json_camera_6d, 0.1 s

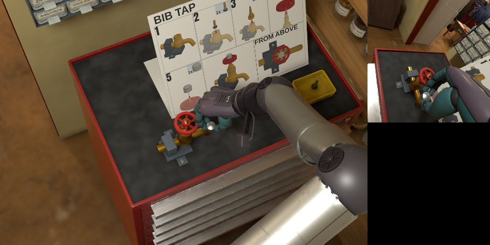R 65 6 1278, -3 42 91, -93 -35 13, 14, tips 16 32 124, 23 61 125, 6 60 125, -10 41 57, -22 41 51. Base. Camera 1300, 4 -43 -90
{"arm": {"position": [0.065, 0.006, 1.278], "rotation": [-0.369, 0.837, -0.404, -0.929, -0.349, 0.127], "gripper": 0.014, "thumb": [0.016, 0.032, 0.124], "index": [0.023, 0.061, 0.125], "middle": [0.006, 0.060, 0.125], "ring": [-0.010, 0.041, 0.057], "little": [-0.022, 0.041, 0.051]}, "base": [0.000, 0.000, 0.000]}

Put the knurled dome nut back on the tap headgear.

{"arm": {"position": [0.045, -0.008, 1.258], "rotation": [0.145, 0.895, -0.422, -0.989, 0.114, -0.096], "gripper": 0.000, "thumb": [0.017, 0.051, 0.117], "index": [0.022, 0.050, 0.122], "middle": [0.005, 0.051, 0.121], "ring": [-0.010, 0.043, 0.056], "little": [-0.021, 0.042, 0.050]}, "base": [0.000, 0.000, 0.000]}
